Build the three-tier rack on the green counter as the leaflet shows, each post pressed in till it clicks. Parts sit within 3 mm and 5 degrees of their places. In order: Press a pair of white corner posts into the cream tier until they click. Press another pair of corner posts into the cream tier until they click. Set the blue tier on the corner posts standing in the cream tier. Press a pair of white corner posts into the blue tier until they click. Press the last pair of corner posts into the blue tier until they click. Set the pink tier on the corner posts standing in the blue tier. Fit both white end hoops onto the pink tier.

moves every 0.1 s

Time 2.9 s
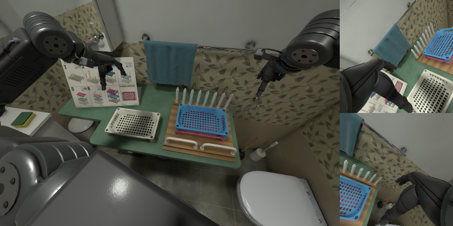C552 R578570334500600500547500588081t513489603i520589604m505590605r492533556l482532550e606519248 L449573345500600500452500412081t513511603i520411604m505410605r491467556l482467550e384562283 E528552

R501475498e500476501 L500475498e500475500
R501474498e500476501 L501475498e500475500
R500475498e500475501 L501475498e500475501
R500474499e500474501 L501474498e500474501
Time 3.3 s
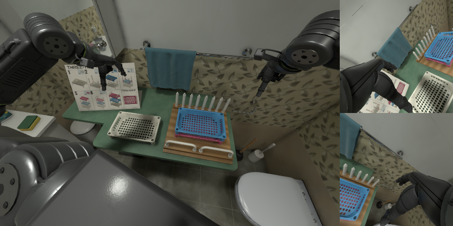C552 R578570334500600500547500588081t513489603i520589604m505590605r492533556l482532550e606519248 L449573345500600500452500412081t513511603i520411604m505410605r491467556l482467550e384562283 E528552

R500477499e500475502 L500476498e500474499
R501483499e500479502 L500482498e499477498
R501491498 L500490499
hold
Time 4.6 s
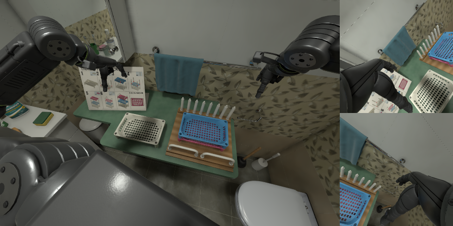C552 R579571335500600500547500588081t513489603i520589604m505590605r492533556l482532550e607518246 L449575346500600500452500412081t513511603i520411604m505410605r491467556l482467550e385561285 E528552

B521484561
B520485558
B516488549
B511492533
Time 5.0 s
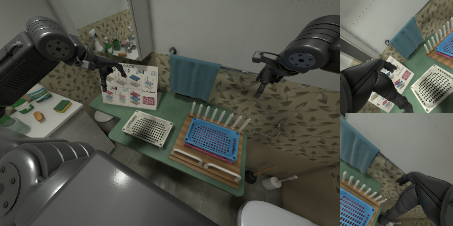C552 R578572334500600500547500588081t513489603i520589604m505590605r492533556l482532550e605518246 L448575345500600500452500412081t513511603i520411604m505410605r491467556l482467550e383561283 E528552

hold
hold
hold
hold
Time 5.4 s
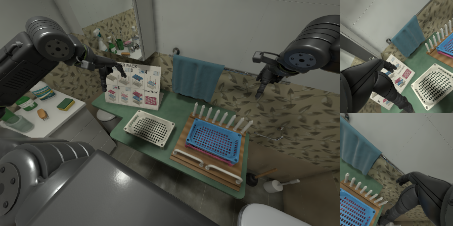C552 R578571334500600500547500588081t513489603i520589604m505590605r492533556l482532550e607518249 L449575345500600500452500412081t513511603i520411604m505410605r491467556l482467550e384562282 E528552

hold
hold
hold
L500500498500500499500
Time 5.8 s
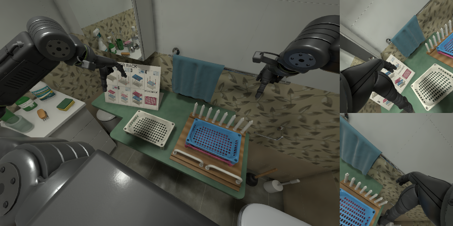C552 R578571334500600500547500588081t513489603i520589604m505590605r492533556l482532550e606518248 L449575345500600500452500412081t513511603i520411604m505410605r491467556l482467550e384561282 E528552

L500502499500499498500
L501504501499498497500e500506500
L502507502498497496500e502509502
L504509504497497494500e502512502
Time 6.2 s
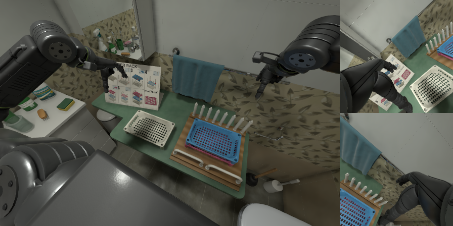C552 R578571335500600500547500588081t513489603i520589604m505590605r492533556l482532550e607518249 L449577346504600498454500411081t513511603i520411604m505410605r491467556l482467550e384563282 E528552

L505512505496496493500e503515503
L507514505496496491500e505518504
L510516506496496490500e506520505
L514518507495496489500e507522506
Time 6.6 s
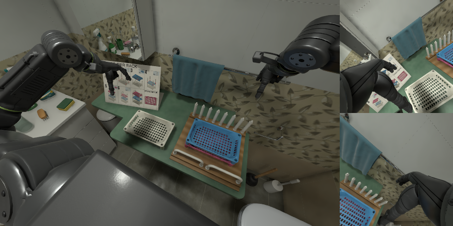C552 R578571334500600500547500588081t513489603i520589604m505590605r492533556l482532550e606518249 L452582349515599493459500409081t513511603i520411604m505410605r491467556l482467550e385569283 E528552

L518520507494496488500e510524509
L524521507494497487500e513526511
L531521508494498487500e515527514
L538521508493500487500e518528518
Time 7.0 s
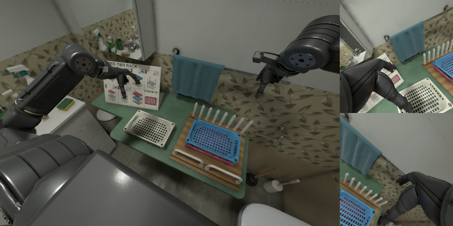C552 R578571334500600500547500588081t513489603i520589604m505590605r492533556l482532550e607518249 L462590352530594486462498408081t513511603i520411604m505410605r491467556l482467550e390578287 E528552

L545521506493501487500e522526522
L551520505493503487500e525525524
L558517502494504488500e528522527
L564514500494506489500e531519531
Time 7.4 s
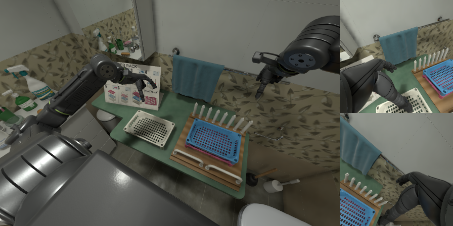C552 R578571334500600500547500588081t513489603i520589604m505590605r492533556l482532550e606518248 L480597353542587476458496409081t513511603i520411604m505410605r491467556l482467550e398586295 E528552

L568511497495507491500e534515534
L571508493496508493500e536509536
L572506490498509495500e538503537
L571504486499510498500e539496538
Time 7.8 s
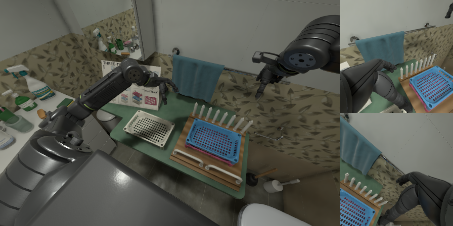C552 R578571334500600500547500588081t513489603i520589604m505590605r492533556l482532550e606518248 L505600351546583467448494415081t513511603i520411604m505410605r491467556l482467550e410590308 E528552

L567503484501511500500e539489538
L562502483503511502500e538482537
L555504483505510504500e536476534
L548505485506509506500e535471532
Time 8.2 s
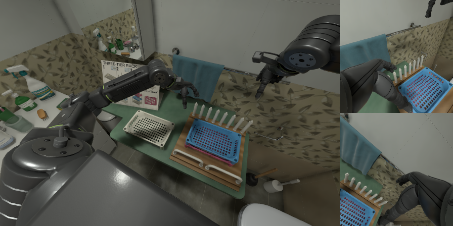C552 R578571334500600500547500588081t513489603i520589604m505590605r492533556l482532550e606518248 L526602346538585464438495422081t513511603i520411604m505410605r491467556l482467550e423584321 E528552

L540506488508508508500e532466529
L532507492509507510500e530463526
L523507497511505510500e527462521
L515507503512504511500e523461517
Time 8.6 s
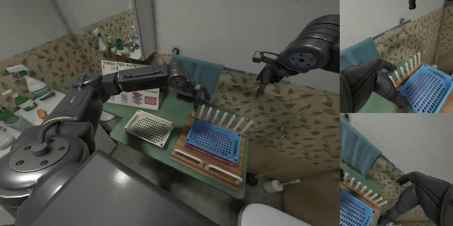C552 R578571334500600500547500588081t513489603i520589604m505590605r492533556l482532550e606518248 L537605344524593471432495427081t513511603i520411604m505410605r491467556l482467550e434572330 E528552

L508507508512503511500e521458514
L502506512512501511500e519459511
L497504516512500510500e513463507
L494502518511499509500e512466505
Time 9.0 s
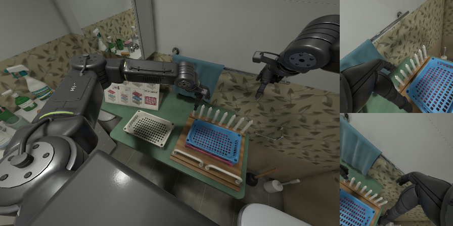C552 R578571334500600500547500588081t513489603i520589604m505590605r492533556l482532550e606518248 L537608349512598485431497427081t513511603i520411604m505410605r491467556l482467550e440558334 E528552

L491500519510499508500e509469502
L490499519510498508500e507471501
L490497517509498507500e506475500
L491497515507498505500e507481500
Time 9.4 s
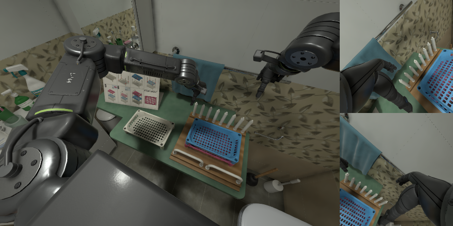C552 R578570334500600500547500588081t513489603i520589604m505590605r492533556l482532550e606518248 L534606356503600496433499426081t513511603i520411604m505410605r491467556l482467550e442547335 E528552

L493497511505499504500e505486500
L495498507503499503500e504491500
Le503495500
hold
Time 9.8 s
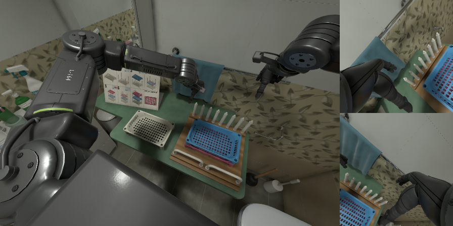C552 R578571334500600500547500588081t513489603i520589604m505590605r492533556l482532550e606518248 L532607359500600499434500425081t513511603i520411604m505410605r491467556l482467550e443543335 E528552

L499499499501500500500
hold
hold
R504508500500498500500t500501500i500497501m500499500 L501503501t500499500i500503501m500501500
